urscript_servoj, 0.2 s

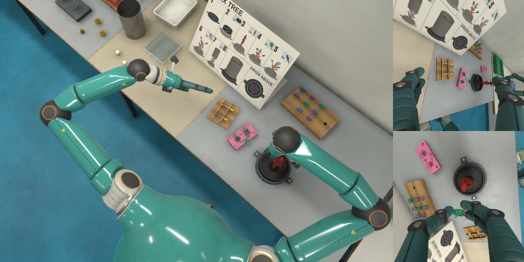R joints 123 68 -64 120 -81 102 110, 455 -146 195, 24 -8 -97, -84 49 -24, 16, tips 0 -18 145, 12 11 145, -12 19 147. L joints 71 99 -30 115 -57 48 -55, 519 210 200, 39 -68 -62, -14 -71 69, 126, tips 0 73 146, 12 -71 147, -12 -72 147. Torso joints 380. Base. Camera 67 -38 1236, 28 16 -95, 46 -89 -1
servoj([2.1542, 1.1801, -1.1115, 2.0859, -1.4095, 1.7796, 1.9271]) # right
rq_move(223) # right
set_thumb([0.000, -0.018, 0.145]) # right
set_index([0.012, 0.011, 0.145]) # right
set_middle([-0.012, 0.019, 0.147]) # right
servoj([1.2395, 1.7226, -0.5307, 2.0140, -0.9893, 0.8423, -0.9540]) # left
rq_move(0) # left
set_thumb([0.000, 0.073, 0.146]) # left
set_index([0.012, -0.071, 0.147]) # left
set_middle([-0.012, -0.072, 0.147]) # left
set_torso([0.380])
set_base([0.000, 0.000, 0.0000])

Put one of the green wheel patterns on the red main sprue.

servoj([2.1445, 1.2520, -1.1007, 2.1485, -1.2439, 1.7351, 2.3317]) # right
rq_move(253) # right
set_thumb([0.000, -0.014, 0.144]) # right
set_middle([-0.012, 0.013, 0.145]) # right
servoj([1.2407, 1.7224, -0.5309, 2.0145, -0.9906, 0.8431, -0.9520]) # left
